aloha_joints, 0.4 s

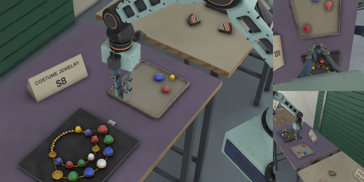R joints -60 35 -32 104 23 48 76, 426 279 90, 0 -1 -100, -86 -50 0, 14. Torso joints 378. Base. Camera -402 746 1041, 60 -38 -71, -53 -85 0
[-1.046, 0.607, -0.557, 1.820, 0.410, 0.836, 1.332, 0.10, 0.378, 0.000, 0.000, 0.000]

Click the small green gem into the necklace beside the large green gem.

[-1.238, 0.647, -0.550, 1.763, 0.423, 0.856, 1.498, 0.00, 0.378, 0.000, 0.000, 0.000]
